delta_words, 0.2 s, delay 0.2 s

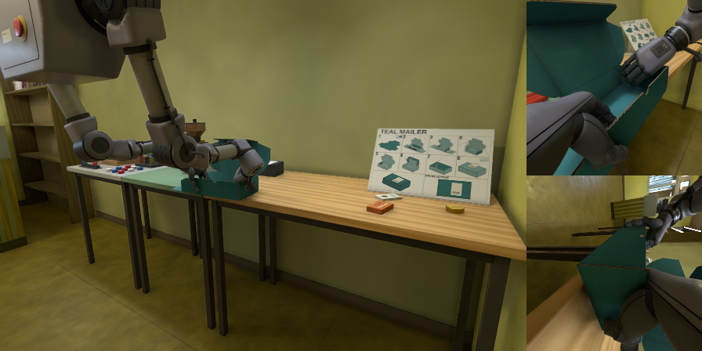R -63 302 1138, 39 65 65, -86 1 51, 22, tips 16 31 122, 22 68 124, 5 69 123, -13 70 122, -33 71 109. L -276 305 1156, 25 92 -30, -85 6 -53, 23, tips 17 -25 126, 22 -63 125, 5 -63 125, -13 -77 124, -31 -59 109. Base. Camera 1110, 0 21 98, 100 2 0

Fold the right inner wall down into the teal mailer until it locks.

R right 4 down 6 near 7 tipaway 3 ccw 2 close 22t503531487i498479494m500489498r501492500l502492500 L left 8 down 14 near 9 tipnear 3 tipleft 2 close 15t498494499i500500500m500500500r502520497l500500500 B500500500
